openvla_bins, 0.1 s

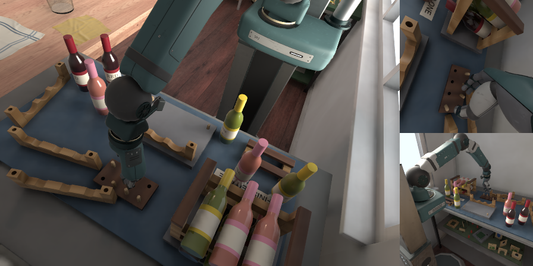R -190 77 556, -56 14 82, 29 96 3, 40, tips 15 19 124, 24 74 125, 7 74 125. Base. Camera 1427, 13 -58 -81

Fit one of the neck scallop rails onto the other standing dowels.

125 133 122 137 116 110 105 128 128 128 128 128 128 128 128 128 128 128 128
